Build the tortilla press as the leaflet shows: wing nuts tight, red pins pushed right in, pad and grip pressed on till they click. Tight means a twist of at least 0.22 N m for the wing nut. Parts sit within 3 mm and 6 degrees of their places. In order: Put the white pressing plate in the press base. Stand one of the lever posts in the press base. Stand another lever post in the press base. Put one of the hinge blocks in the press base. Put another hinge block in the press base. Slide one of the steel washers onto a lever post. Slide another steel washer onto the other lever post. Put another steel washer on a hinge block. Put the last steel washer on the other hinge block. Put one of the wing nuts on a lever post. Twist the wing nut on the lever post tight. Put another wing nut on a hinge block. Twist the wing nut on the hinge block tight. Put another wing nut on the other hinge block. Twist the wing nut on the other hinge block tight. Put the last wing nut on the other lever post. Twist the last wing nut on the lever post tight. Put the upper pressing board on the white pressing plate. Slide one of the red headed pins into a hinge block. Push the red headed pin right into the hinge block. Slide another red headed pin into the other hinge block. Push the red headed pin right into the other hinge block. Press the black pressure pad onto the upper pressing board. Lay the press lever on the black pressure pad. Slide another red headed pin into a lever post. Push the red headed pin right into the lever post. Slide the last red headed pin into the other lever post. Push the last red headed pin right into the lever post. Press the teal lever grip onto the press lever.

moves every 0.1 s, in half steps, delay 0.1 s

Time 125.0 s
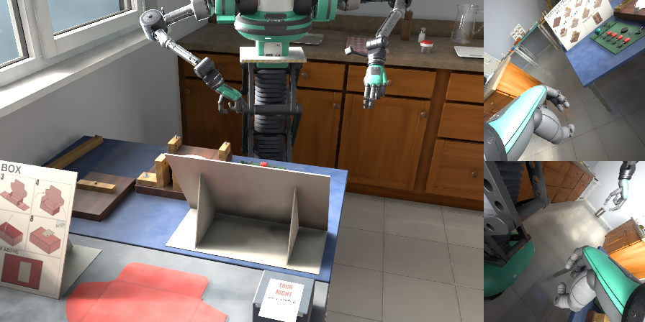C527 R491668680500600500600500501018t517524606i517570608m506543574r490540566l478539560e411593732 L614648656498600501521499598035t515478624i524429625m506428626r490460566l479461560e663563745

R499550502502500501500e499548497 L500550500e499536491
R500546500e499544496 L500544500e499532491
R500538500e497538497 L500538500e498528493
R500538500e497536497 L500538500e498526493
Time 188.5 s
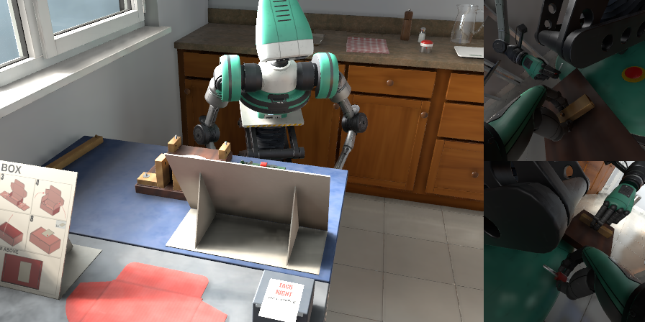C527 R519810700497596527599500510014t515533624i523562625m506562625r490543556l478542551e460711734 L570798691498600499599502488020t516470624i524435625m507435625r490458556l478458551e631704744

L488494426501506504500
L489494427499506504500
Rt500516495i499492497 L490494425
L488492424499504502500
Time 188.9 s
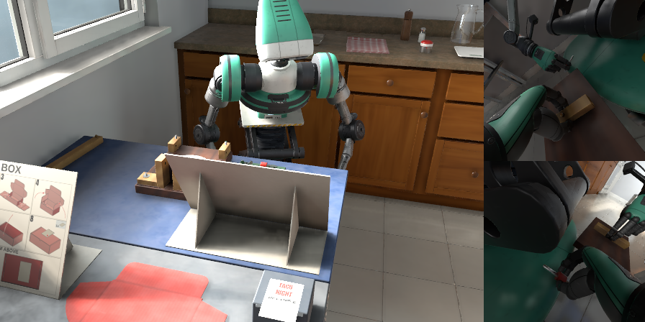C527 R519810700497596527599500510014t515533624i523562625m506562625r490543556l478542551e460711734 L567798675496600499599504485020t516470624i524435625m507435625r490458556l478458551e625708731

L488492424499506502500
L490494425499504502500
L489494427499504504500
L481500432499504504500
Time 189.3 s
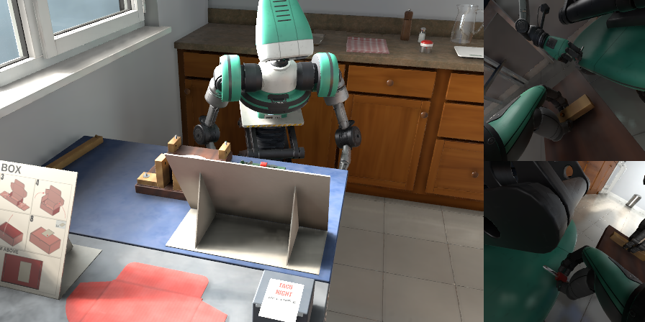C527 R519810700497596527599500510014t514533624i523562625m506562625r490543556l478542551e460711734 L565798659494600500598506481020t516470624i524435625m507435625r490458556l478458551e618709717

L472506440499504502500
L461518467
L452528492
L449534508498500499500
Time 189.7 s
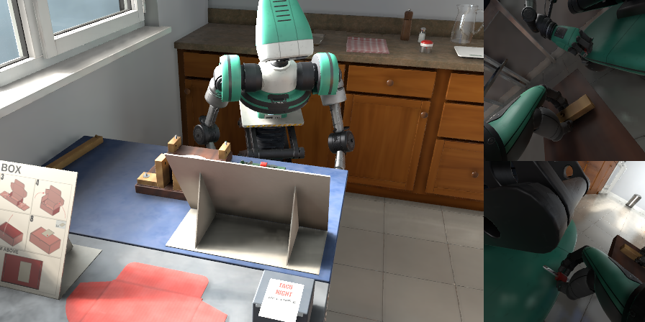C527 R519810700497596527599500510014t514533624i523562625m506562625r490543556l478542551e460711734 L557803651493600500597507479020t516470624i524435625m507435625r490458556l478458551e607709706

L446530509
L447524513
L447518518
L451510519
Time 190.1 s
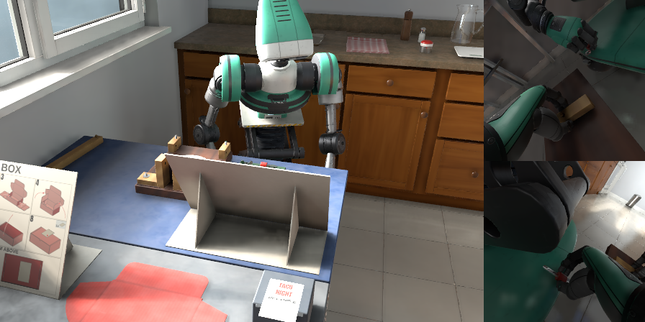C527 R519810700497596527599500510014t514533624i523562625m506562625r490543556l478542551e460711734 L545809653494600499598506479020t516470624i524435625m507435625r490458556l478458551e597709703

L452504522
L454500522
L459500520
L470498513
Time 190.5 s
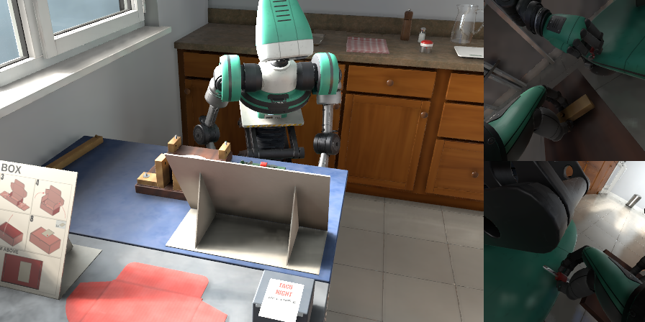C527 R519810700497596527599500510014t514533624i523562625m506562625r490543556l478542551e460711734 L536811658494600499598506479020t516470624i524435625m507435625r490458556l478458551e592710705

Rt502516495 L485496507
hold
hold
hold
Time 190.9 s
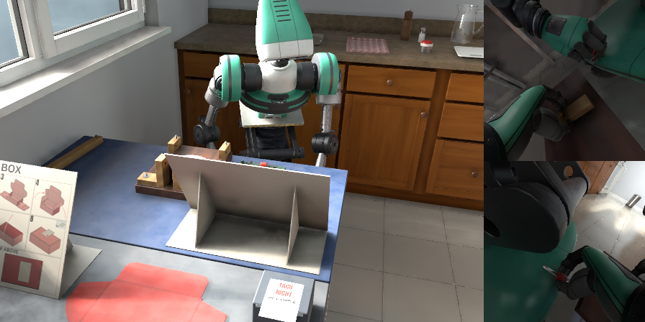C527 R519810700497596527599500510014t515533624i523562625m506562625r490543556l478542551e460711734 L534811659494600499598506479020t516470624i524435625m507435625r490458556l478458551e591710705

hold
hold
L499496502
L499496504499500502500
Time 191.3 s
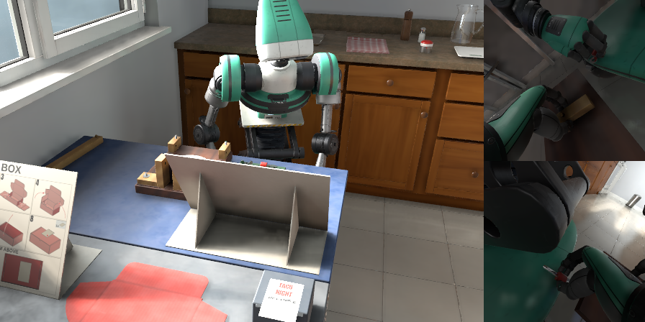C527 R519810700497596527599500510014t515533624i523562625m506562625r490543556l478542551e460711734 L534811659494600499598506479020t516470624i524435625m507435625r490458556l478458551e591710705

L500496506497502501500
L502494507
L502494507497500501500
L501496504
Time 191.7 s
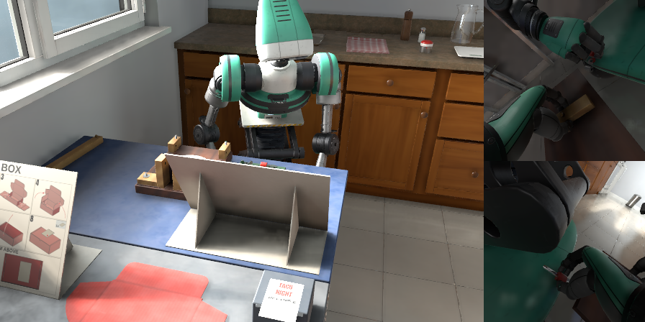C527 R519810700497596527599500510014t515533624i523562625m506562625r490543556l478542551e460711734 L534811660493600497597506478020t516470624i524435625m507435625r490458556l478458551e593711708

L501496504
L501496504
L501496504
hold
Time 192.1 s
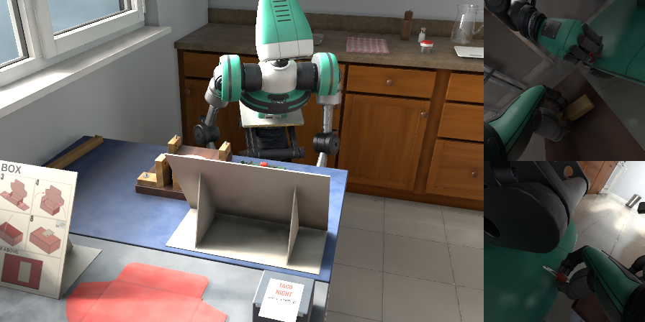C527 R519810700497596527599500510014t515533624i523562625m506562625r490543556l478542551e460711734 L534811661493600497597506478020t516470624i524435625m507435625r490458556l478458551e593711709

hold
L500494500
hold
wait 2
R501498498
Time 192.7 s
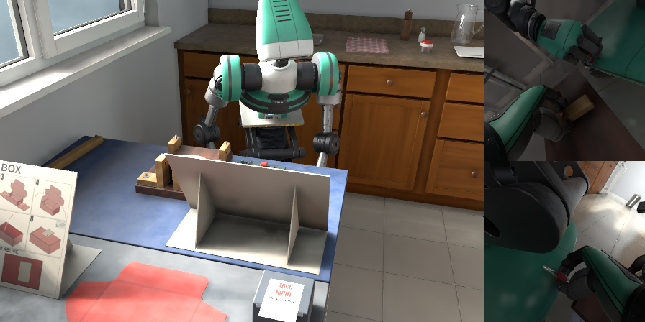C527 R519810700497596527599500510014t515533624i523562625m506562625r490543556l478542551e460711734 L534811661493600497597506478020t516470624i524435625m507435625r490458556l478458551e594711709

R500498494498500499500
R501498490
R501498490496500499500
R501500490
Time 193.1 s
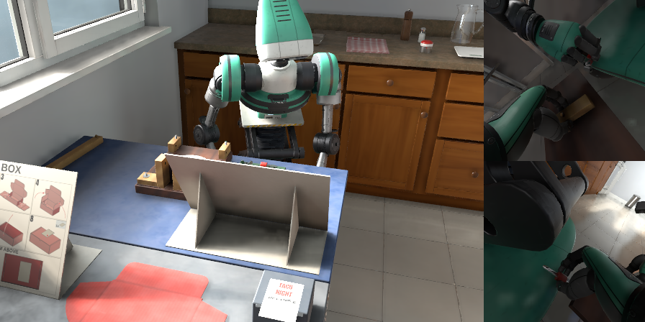C527 R519810698498597526599499510014t515533624i523562625m506562625r490543556l478542551e460711733 L534811661493600497597506478020t516470624i524435625m507435625r490458556l478458551e594711709

R501500490497500501500
R502498488497500501500
R501498490496500499500t503517495
R501500490496500499500
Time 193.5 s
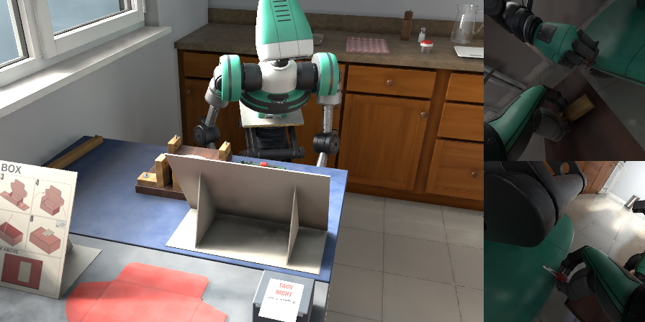C527 R520810696498597524599500510014t515533624i523562625m506562625r490543556l478542551e461711732 L534811661493600497597506478020t516470624i524435625m507435625r490458556l478458551e594711709

R501500490
R501500490497500501500
R499500489496500501500
R500500487
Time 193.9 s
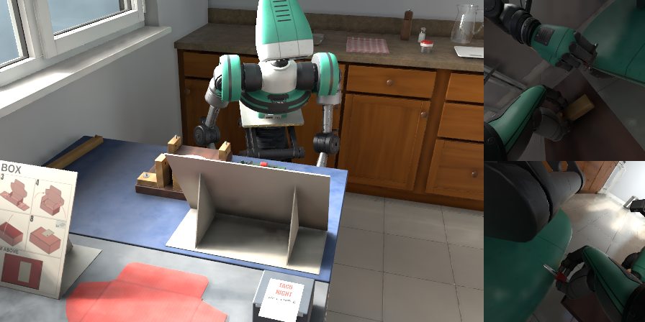C527 R520810694498598522599500510014t516533625i524562625m506562625r490543556l478542551e461711731 L534811661493600497597506478020t516470624i524435625m507435625r490458556l478458551e594711709

R500500487498500499500
R501498490498500499500
R501500490496500499500t500516495
R501500490
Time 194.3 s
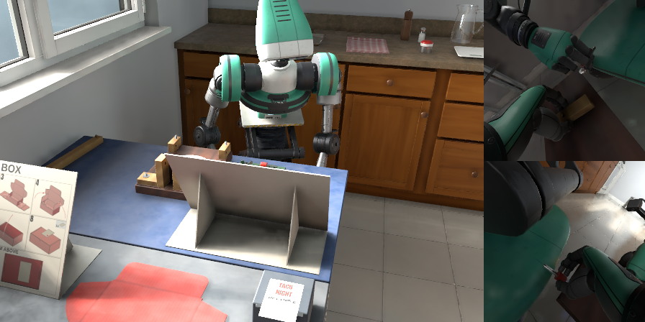C527 R520810691498598520599500510014t516533625i524562625m506562625r490543556l478542551e461711730 L534811661493600497597506478020t516470624i524435625m507435625r490458556l478458551e594711709

R501498490497500501500
R501498490497500501500
R501498490496500499500
R501498490
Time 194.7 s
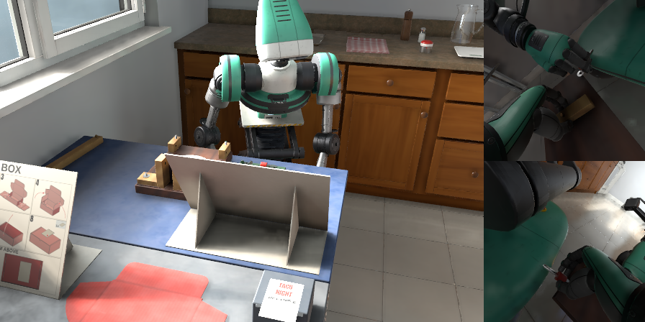C527 R520810689498598518599500510014t515533625i524562625m506562625r490543556l478542551e462712729 L534811661493600497597506478020t516470624i524435625m507435625r490458556l478458551e594711709

R501498490498500499500
R501498490
R501498492
hold
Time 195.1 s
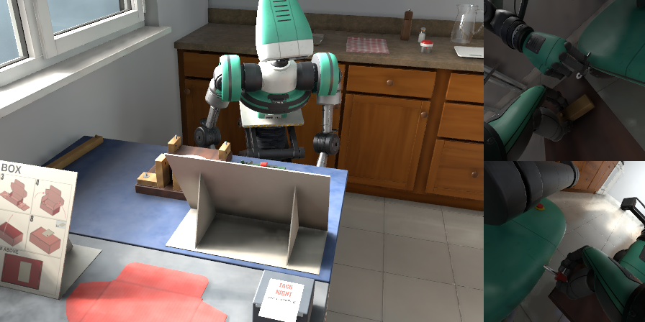C527 R520809687499599517599500510014t515533625i524562625m506562625r490543556l478542551e462712728 L534811661493600497597506478020t516470624i524435625m507435625r490458556l478458551e594711709

R500500500
R500500500 Lt505468486m498518492r500499499l500500499
hold
hold
